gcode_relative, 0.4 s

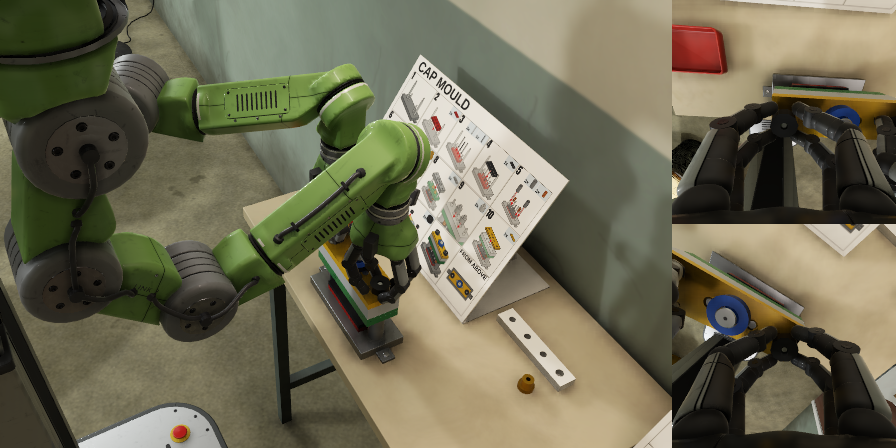R 444 -198 141, 0 0 -100, 50 -87 0, 14, tips 18 -14 146, 18 16 146, -18 15 146, -18 -16 146. L 449 -58 142, 0 0 -100, 0 -100 0, 14, tips 18 16 146, 18 -14 147, -18 -16 146, -18 15 146. Base. Camera 35 -767 920, 37 63 -68, 87 -48 2

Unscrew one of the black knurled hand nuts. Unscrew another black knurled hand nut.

T1 G91 G1 X-0.3 Y0.4 Z-0.2 A0.0 B0.0 C0.0 S0.0
T1 M100 (thumb) 0.0 8.0 -2.8
T1 M100 (index) 0.0 -11.3 -4.5
T1 M100 (middle) 0.0 -11.8 -4.7
T1 M100 (ring) 0.0 11.6 -3.9
T2 G91 G1 X0.2 Y0.3 Z0.0 A0.1 B0.1 C-0.1 S0.0
T2 M100 (thumb) 0.0 -10.0 -3.9
T2 M100 (index) 0.0 17.0 -7.9
T2 M100 (middle) 0.0 16.2 -6.7
T2 M100 (ring) 0.0 -15.5 -6.7
